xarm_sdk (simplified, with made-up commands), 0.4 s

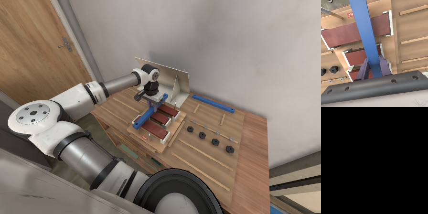R 637 205 133, -1 0 -100, 25 97 0, 28. Base. Camera 247 26 590, 66 22 -72, 32 -95 0
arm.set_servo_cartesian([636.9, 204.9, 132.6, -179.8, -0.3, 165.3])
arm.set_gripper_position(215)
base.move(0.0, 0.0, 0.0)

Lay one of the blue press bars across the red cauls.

arm.set_servo_cartesian([636.3, 204.6, 126.0, -179.8, -0.2, 165.3])
arm.set_gripper_position(150)
base.move(0.0, 0.1, 0.0)
